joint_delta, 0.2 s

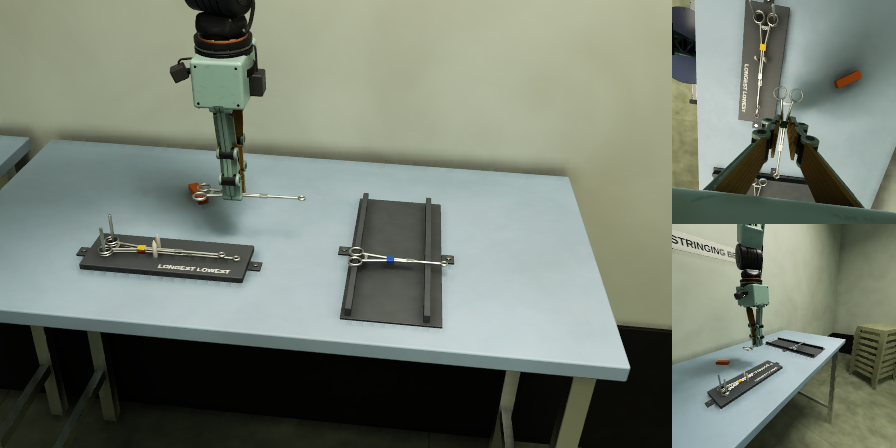R joints 18 39 110 -1 30 72, 721 -231 121, 1 -1 -100, 100 1 1, 15. Torso joints 156. Camera -389 -515 746, 85 8 -53, 11 -99 3

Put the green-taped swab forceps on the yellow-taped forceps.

R469484541512485520485
